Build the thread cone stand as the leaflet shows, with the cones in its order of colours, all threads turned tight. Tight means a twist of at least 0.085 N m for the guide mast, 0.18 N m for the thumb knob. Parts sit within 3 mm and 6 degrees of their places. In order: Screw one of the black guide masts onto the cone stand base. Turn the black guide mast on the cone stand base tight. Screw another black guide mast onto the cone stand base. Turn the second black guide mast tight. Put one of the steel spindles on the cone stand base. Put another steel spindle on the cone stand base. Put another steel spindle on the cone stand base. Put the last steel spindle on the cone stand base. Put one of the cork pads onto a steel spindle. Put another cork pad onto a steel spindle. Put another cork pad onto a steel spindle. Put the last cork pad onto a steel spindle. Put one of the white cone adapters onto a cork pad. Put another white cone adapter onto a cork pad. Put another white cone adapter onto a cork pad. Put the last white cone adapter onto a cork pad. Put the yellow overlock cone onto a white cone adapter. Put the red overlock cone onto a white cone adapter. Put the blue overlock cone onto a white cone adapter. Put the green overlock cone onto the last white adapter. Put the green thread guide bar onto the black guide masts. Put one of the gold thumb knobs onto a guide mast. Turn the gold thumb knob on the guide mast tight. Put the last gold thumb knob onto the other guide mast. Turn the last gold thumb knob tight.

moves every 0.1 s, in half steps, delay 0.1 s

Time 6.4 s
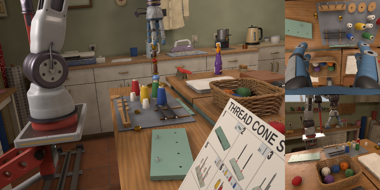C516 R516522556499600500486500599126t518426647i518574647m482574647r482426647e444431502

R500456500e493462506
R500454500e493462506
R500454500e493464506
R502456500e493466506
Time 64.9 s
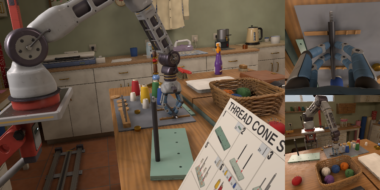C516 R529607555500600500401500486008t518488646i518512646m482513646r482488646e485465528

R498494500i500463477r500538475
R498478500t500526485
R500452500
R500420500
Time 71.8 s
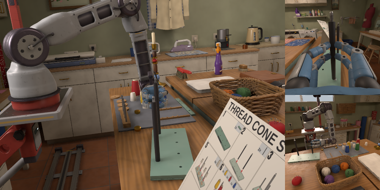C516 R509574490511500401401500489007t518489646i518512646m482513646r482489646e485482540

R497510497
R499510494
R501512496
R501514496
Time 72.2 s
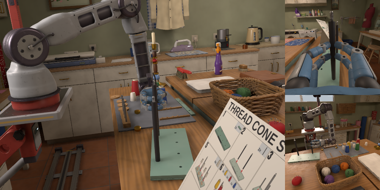C516 R508576489511500401401501489007t519489646i518512646m482513646r482489646e486483540

R500512500
R500506500
hold
hold
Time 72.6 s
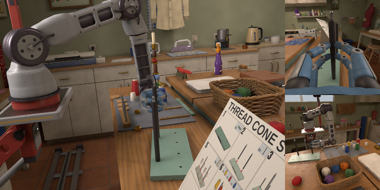C516 R508577489510499401401501490007t519489646i518512646m482513646r482489646e486485540

R500502500
R500496500
R502484500
R506472499
R513468501
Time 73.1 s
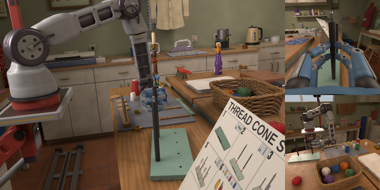C516 R509576489511500401401500489007t518489646i518512646m482513646r482489646e486483539

R517472504
R520486507500500500500
R519498501
R511500501
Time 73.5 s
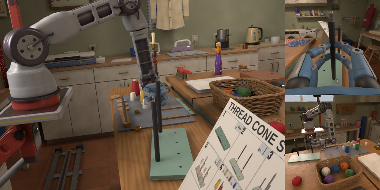C516 R512572490510500401401500490007t518489646i518512646m482513646r482489646e486481538

R506500500
hold
hold
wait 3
R496502499
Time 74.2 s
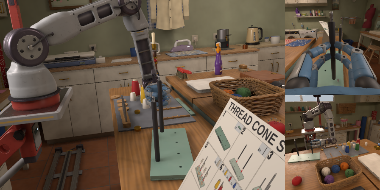C516 R513572490510500401401500490007t518489646i518512646m482513646r482489646e486481538

R489504499
R481510499
R477514498
R481516497
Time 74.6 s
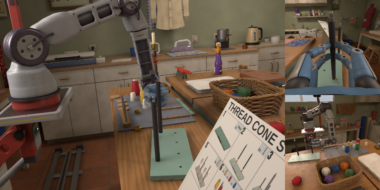C516 R511573490510500401401500490007t518489646i518512646m482513646r482489646e486482539

R489512497
R497510497
R499508496
R499510496
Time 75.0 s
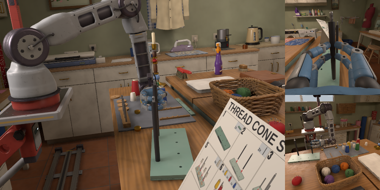C516 R509576489510500401401500490007t518489646i518512646m482513645r482489646e486483539

R499510496
R500508498
R501506498
R502508500
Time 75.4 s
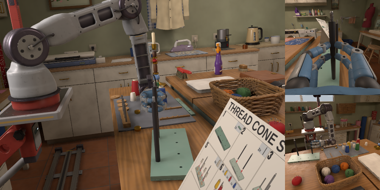C516 R508577489510499401401500490007t519489646i518512646m482513645r482489646e486485540

R501506498502500500500
R501506498
hold
hold
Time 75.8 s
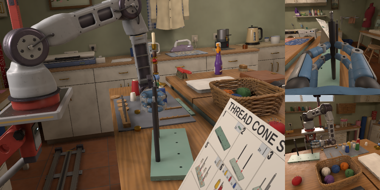C516 R508577489510500401401501490007t519489646i518512646m482513645r482489646e486485540

R501502498
R501496498
R504484499
R506472499
R513468501
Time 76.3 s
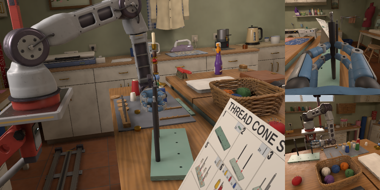C516 R509575489510500401401500490007t518489646i518512646m482513646r482489646e486483539

R518472506
R520488507500500500500
R517498504
R509500502
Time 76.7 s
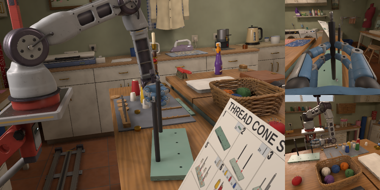C516 R512572490510500401401500490007t518489646i518512646m482513645r482489646e486480538

R505500503
hold
hold
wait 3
R496502499
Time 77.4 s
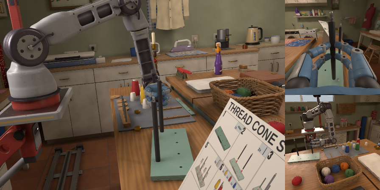C516 R513572490510500401401500490007t518489646i518512646m482513645r482489646e486481538

R492504500
R482510500
R477514500
R481514497
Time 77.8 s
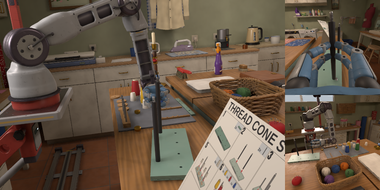C516 R510574490510500401401500490007t518489646i518512646m482513645r482489646e486482539

R489510497
R495510495
R499510496
R501510496
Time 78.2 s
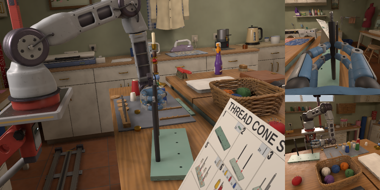C516 R508575489510500401401500490007t519489646i518512646m482513645r482489646e486483539

R501514498500500500500
R500516498
R500518500
hold
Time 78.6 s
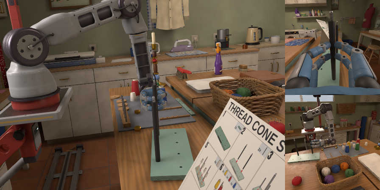C516 R508575489510499401401501490007t519489646i518512646m482513645r482489646e486484540

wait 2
R501512498
R501506498
R504494499
R506484499
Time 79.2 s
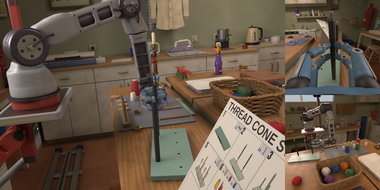C516 R509575489510500401401500490007t519489646i518512646m482513645r482489646e486483539

R513480501
R517484502
R519492503
R517496502
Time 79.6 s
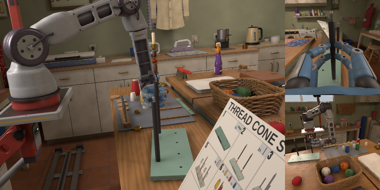C516 R511572490510500401401500490007t518489646i518512646m482513645r482489646e486480538

R511500503
hold
hold
hold
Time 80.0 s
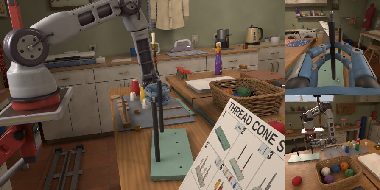C516 R513572490510500401401500490007t518489646i518512646m482513645r482489646e486481538

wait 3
R498500499
R491504498
R483508498
R477512498
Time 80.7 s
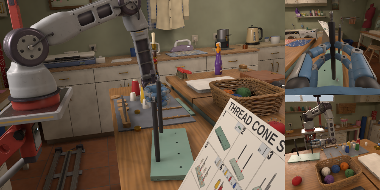C516 R511573490510500401401501490007t518489646i518512646m482513645r482489646e486481538

R481512497
R489512497
R497510497
R499510496
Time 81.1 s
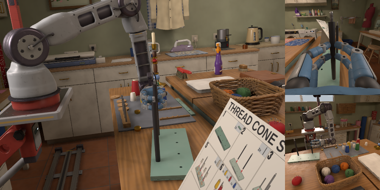C516 R509575489510500401401501490007t518489646i518512646m482513646r482489646e486483539

R501510496
R499508496
R500506498
R500504500
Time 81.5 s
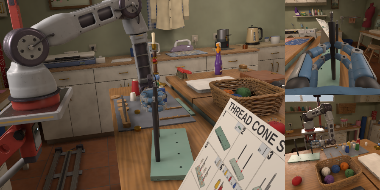C516 R509577489510500401401501490007t518489645i518512646m482513645r482489646e486484539

hold
R502502500
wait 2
Rt500514494i500479491m500480491r500521490
Rt499500500i500499500m500499500r500501500
Rt500499500i500501500m500501500r500499500
hold
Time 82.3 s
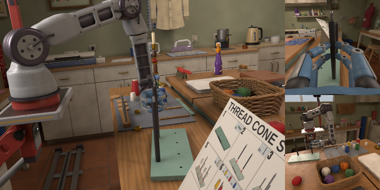C516 R509577489510500401401501490012t518487646i518515647m482515646r482487647e486485539

Rt500500499r500500499
Rt500499500i500500499m500500499r500499500
Rt500495500i500504500m500504500r500495500
Rt500492500i500506500m500507500r500491500
Rt500494500i500507500m500507500r500493500
Ri500503500m500503500
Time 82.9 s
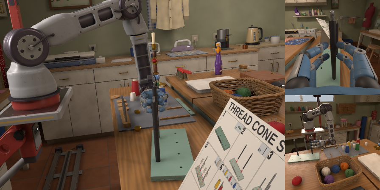C516 R509577489510500401401501490024t518480646i518520646m482521646r482480646e486485539

Rm500500501
R498498500504500501500t500499501
R499494502515502500500
R501490506528504503500m500499500
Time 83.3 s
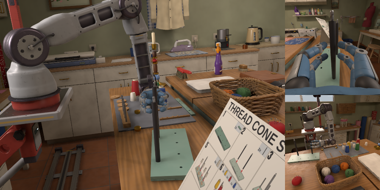C516 R508577489510504401401500490027t518479647i518521646m482522647r482479646e486482539

R502486508542506504500
R501480506555508505500
R501476506563510503500
R503476505565510502500
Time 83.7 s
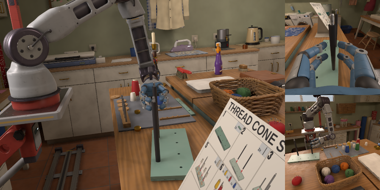C516 R509574490504538407400500495027t518479647i518521646m482521647r482479646e480461531

R501476504564510500500
R502476501564510500500
R502474500564510500500
R502474500564510499500
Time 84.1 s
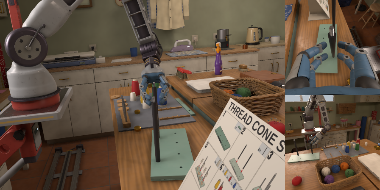C516 R509571492499574432400500502027t518479647i518521646m482521647r482479646e472440514

R501476498565510498500
R501478496565510496500
R500478494563510497500
R500478494559508496500
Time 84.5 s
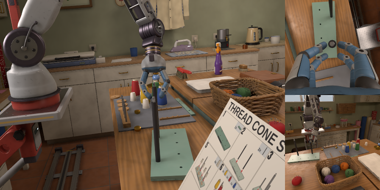C516 R509567492497596471400500510027t518479647i518521646m482521647r482479646e462426496

R502482493548508494500
R501488496536506495500
R501492498524504498500
R500496498514500499500
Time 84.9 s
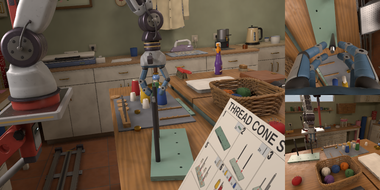C516 R509564492500600498401500514027t518479647i518521646m482521647r482479646e458422486

R500498500506500499500
hold
hold
hold
R500502500500504500500t500504500i500497500m500496500r500503500
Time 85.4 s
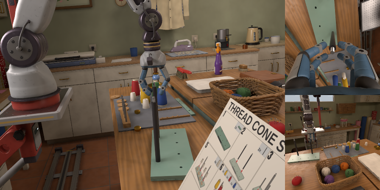C516 R509564492500600500401500514027t518479647i518521646m482521647r482479646e457422486

R500502498500508500500t500507500i500494500m500493500r500507500
R500502498500510500500t500505500i500491500m500495500r500510500
R500500498500510500500t500505500i500496500m500494500r500505500
R500500500500512500500t500505500i500496500m500494500r500505500
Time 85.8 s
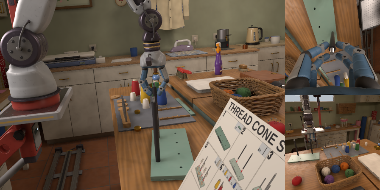C516 R509564492500600500402500520014t518485647i518515646m482515647r482487647e458422485

R502500500500512500500t500505498i500494498m500494498r500506498
R502502500500510500500t500514493i500480491m500481491r500519491
R502502500500514500500t500522488i500470483m500473483r500528483
R504500499500532500500t500519490i500473485m500479487r500521487
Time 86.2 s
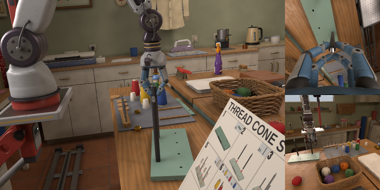C516 R510564492501600500405500531009t518487646i518513646m482505643r482495643e458422485

R507498496500556502500t500519491i500473486m500480489r500520489
R510498491500586502500m500481490
R512500489500610500500
R511500485500622500500i500474487
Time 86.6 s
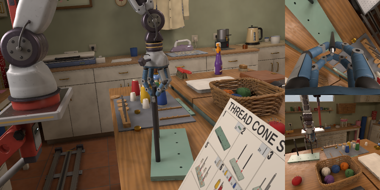C516 R512564490500600500441500581009t518487646i518512645m482506644r482496643e459423485

R508500482500624500500
R503500481500626500500t501518491m500481490r500518490
R498500482500626500500
R493500481500624500500t500518492i500475488m500482491r500518491
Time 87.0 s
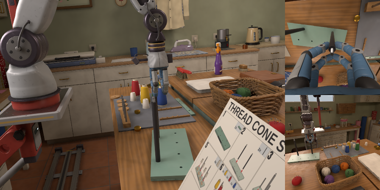C516 R513564487500600500513500599009t518487646i518512646m482506644r482495643e460423483

R489500482500624500500
R486500485502624500500t500517492i500476488r500517491
R483500488502624500500m500483491
R482500492500624500500t501516493i500477489m500484492r500516492
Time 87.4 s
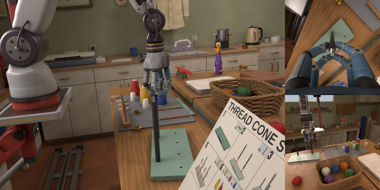C516 R511564483500600500583500555009t518487646i518513646m482506644r482495644e459422481

R481500497500626500500i500478489m500485492r500515492
R480500501500626500500t501515493i500478490
R479500505502624500500r500514492
R480500509502624500500i499479490m500486492
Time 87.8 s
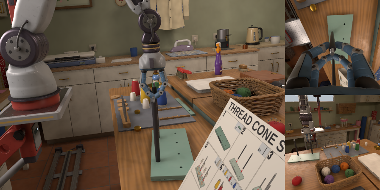C516 R507564483500600500596500472009t518487646i518513646m482506644r482495644e457421481

R483500513500624500500
R485500516500624500500
R490500519500624500500
R495500520502624500500
